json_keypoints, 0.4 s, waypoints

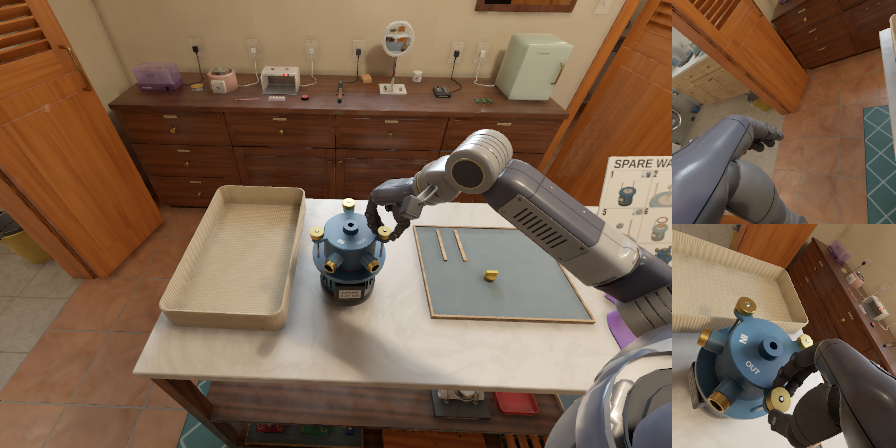R 492 -189 204, 1 0 -100, 84 54 1, 19, tips 14 30 124, 24 65 125, 6 64 124, -10 43 56, -22 42 51. L 378 441 308, 0 0 -100, -94 -35 -1, 96, tips 15 12 123, 21 -106 124, 4 -106 125, -13 -107 122, -28 -104 102. Base. Head -12 45. Camera 98 -4 639, 70 -15 -70, -21 -98 1
{"right": {"points": [491.0, -189.4, 324.1, 475.1, -199.7, 204.0, 508.1, -178.4, 204.2], "thumb": [13.9, 30.0, 123.7], "index": [23.5, 64.7, 125.0], "middle": [6.3, 63.8, 124.1], "ring": [-9.7, 42.8, 55.9], "little": [-22.1, 42.1, 50.6]}, "left": {"points": [377.1, 440.4, 428.0, 323.3, 420.7, 307.7, 432.1, 460.9, 308.3], "thumb": [15.0, 12.0, 123.1], "index": [21.1, -105.7, 124.2], "middle": [4.0, -106.2, 125.3], "ring": [-12.5, -106.9, 121.5], "little": [-28.1, -104.4, 102.2]}, "base": [0.0, 0.0, 0.000], "head": [-0.207, 0.787]}

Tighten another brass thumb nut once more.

{"right": {"points": [491.7, -187.6, 323.5, 472.3, -200.8, 203.4, 512.2, -175.2, 203.6], "thumb": [13.2, 25.7, 123.9], "index": [23.6, 68.0, 125.0], "middle": [6.5, 68.8, 124.1], "ring": [-9.8, 41.4, 55.8], "little": [-21.5, 41.1, 51.3]}, "left": {"points": [377.8, 440.9, 427.9, 323.0, 421.0, 308.1, 431.8, 461.2, 307.8]}, "base": [0.3, 0.0, 0.000]}
